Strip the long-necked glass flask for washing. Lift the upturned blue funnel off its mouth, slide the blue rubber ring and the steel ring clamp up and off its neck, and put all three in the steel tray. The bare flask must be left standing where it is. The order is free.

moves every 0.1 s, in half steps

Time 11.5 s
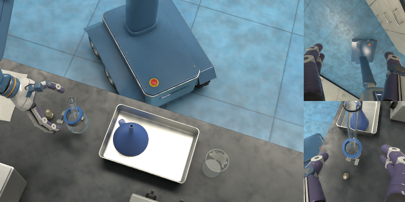C566 R448792371569572493496493400113t500435645i512564647m488565646e422724454 L639729452500600500412500453126t500575645i512426647m488426647e599661529

hold
hold
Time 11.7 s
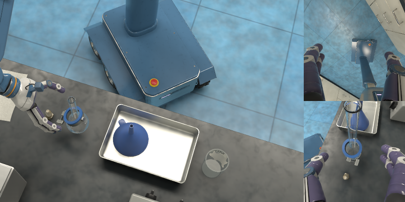C566 R448792371569572493496493400113t500435645i512564647m488565646e422724454 L639729452500600500412500453126t500575645i512426647m488426647e599661529

R505504521499502498500t500512500i500488500m500487500
R515518521497504500500
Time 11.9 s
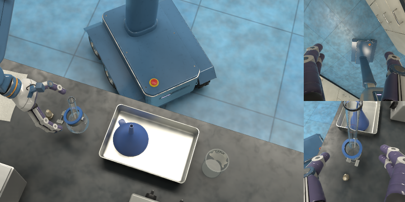C566 R449794371570571492496493400101t500441645i512558647m488558647e422724454 L639729452500600500412500453126t500575645i512426647m488426647e599661529

R525532522497508500500t500510500i500488500m500488500
R528538522498508501500t500506500i500488500m500488500
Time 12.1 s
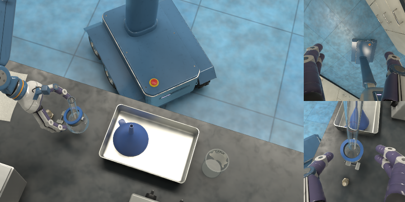C566 R453798371569571490493492401088t500446645i512551647m488551646e421726455 L639729452500600500412500453126t500575645i512426647m488426647e599661529

R525536522498506501500t500504500i500488500m500487500
R521528519498504501500t500505500i500488500m500488500
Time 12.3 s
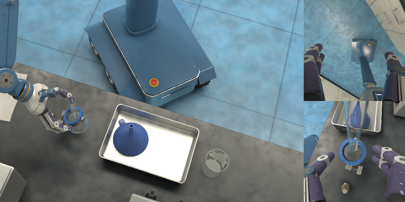C566 R455803371569571488491492401078t500449645i512544647m488543646e421726455 L639729452500600500412500453126t500575645i512426647m488426647e599661529

R517518517t500507500i500488500m500488500
R512510516t500509500i500488500m500489500
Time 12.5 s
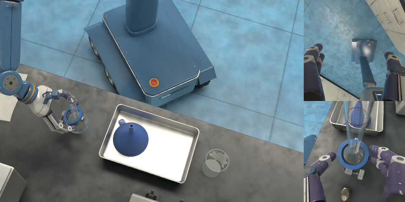C566 R457806371569571488491492401067t500453645i512537647m488537647e423726453 L639729452500600500412500453126t500575645i512426647m488426647e599661529

R504500517t500509500i500495500m500495500
Rt500509500i500495500m500495500
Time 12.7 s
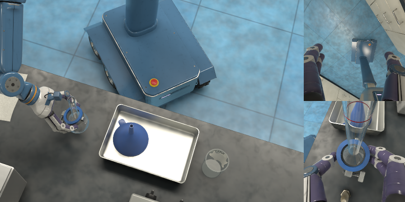C566 R458808371569571488491492401058t500458645i512533647m488533647e424725452 L639729452500600500412500453126t500575645i512426647m488426647e599661529

Rt500512500m500501500
R497486517500502500500t500501500m500497500
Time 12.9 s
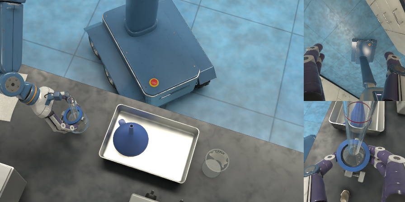C566 R458807371569571488491492401053t500463646i512532647m488534647e424725452 L639729452500600500412500453126t500575645i512426647m488426647e599661529

Rt500503499i500494499m500493499
Rt500508498i500490498m500488498
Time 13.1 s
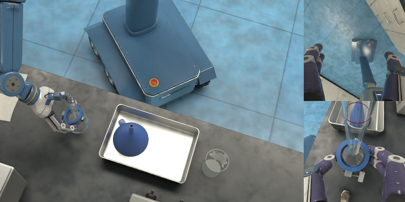C566 R458807371569571487490492401052t500461645i512530647m488531647e423725452 L639729452500600500412500453126t500575645i512426647m488426647e599661529

R495488518t500511498m500490498
Rt500514498i500490498m500488498
Ri500490498
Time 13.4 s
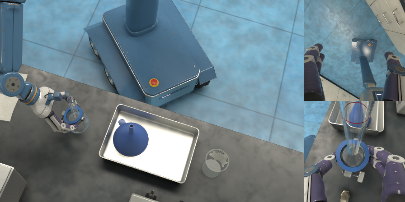C566 R458807371569571487490492401051t500462645i512529646m488531646e423725452 L639729452500600500412500453126t500575645i512426647m488426647e599661529

hold
hold
R495486518
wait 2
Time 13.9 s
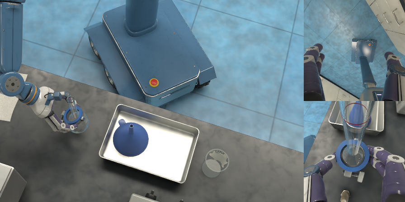C566 R458807371569571487490492401051t500462645i512529646m488530647e423725452 L639729452500600500412500453126t500575645i512426647m488426647e599661529

R497470520501500502500
R499452520501498504500
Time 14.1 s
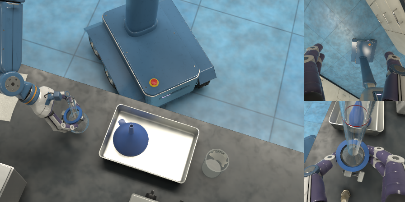C566 R458806371569572488491492401051t500462645i512529646m488530647e423725453 L639729452500600500412500453126t500575645i512426647m488426647e599661529

R501434522503496510500
R499420523504494519500
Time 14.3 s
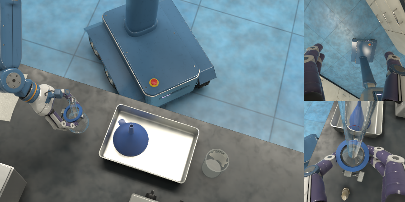C566 R459801371566574489493492401051t500462645i512529646m488530647e421725455 L639729452500600500412500453126t500575645i512426647m488426647e599661529

R499414523505494528500
R499410523506496533500
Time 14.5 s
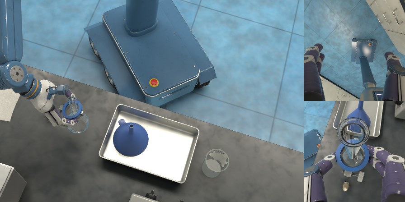C566 R459793370559580492495493400051t500462645i512529646m488530647e420723457 L639729452500600500412500453126t500575645i512426647m488426647e599661529

R499406523505496531500
R499404520504494527500
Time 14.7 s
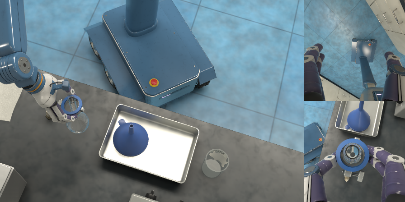C566 R459784370549587494497495400051t500462645i512529646m488530647e421717457 L639729452500600500412500453126t500575645i512426647m488426647e599661529

R498410521503494518500
R497420520503494510500
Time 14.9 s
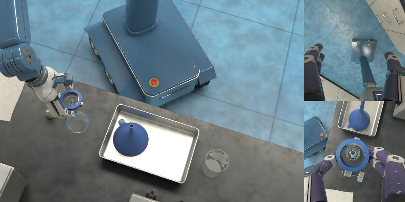C566 R459775371542591496500495400051t500462645i512529646m488530647e424710457 L639729452500600500412500453126t500575645i512426647m488426647e599661529

R494436516502496506500
R494456516501498504500
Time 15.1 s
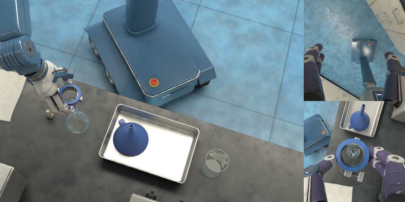C566 R459768371540592497502496400051t500462645i512529646m488530647e426706457 L639729452500600500412500453126t500575645i512426647m488426647e599661529

R494476516
hold
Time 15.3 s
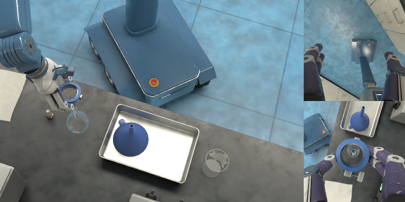C566 R460766371539592497503496400051t500462645i512529646m488530647e426704457 L639729452500600500412500453126t500575645i512426647m488426647e599661529

hold
hold
hold
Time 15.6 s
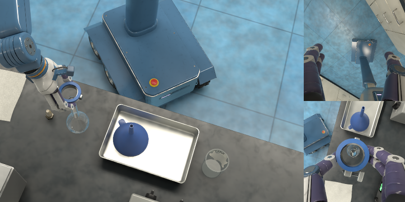C566 R460766371539592497503496400051t500462645i512529646m488530647e427704457 L639729452500600500412500453126t500575645i512426647m488426647e599661529

hold
R493496515
hold
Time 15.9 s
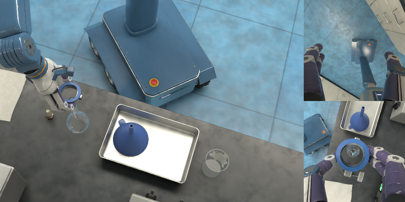C566 R459766370539592497503496400051t500462645i512529646m488530647e427704457 L639729452500600500412500453126t500575645i512426647m488426647e599661529

hold
hold
R513496511500506500500
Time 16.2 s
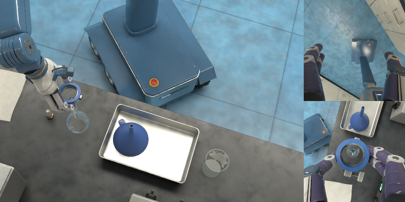C566 R459766370539592497503496400051t500462645i512529646m488530647e427704457 L639729452500600500412500453126t500575645i512426647m488426647e599661529

R533496506501512502500
R559496500502520503500
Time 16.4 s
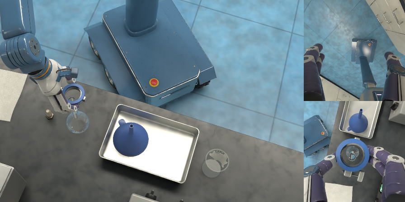C566 R463766369538592496499496400051t500462645i512529646m488530647e429702456 L638729452500600500412500453126t500575645i512426647m488426647e599661529

R579496491502526503500
R593498486502530503500
